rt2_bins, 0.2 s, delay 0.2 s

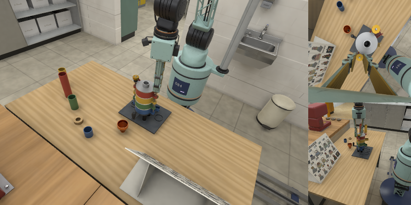R 560 21 270, 0 0 -100, -93 -37 0, 29. Base. Camera 1129 304 774, -64 -32 -70, -54 83 11

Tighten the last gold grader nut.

0 128 128 128 128 128 68 229 128 128 128
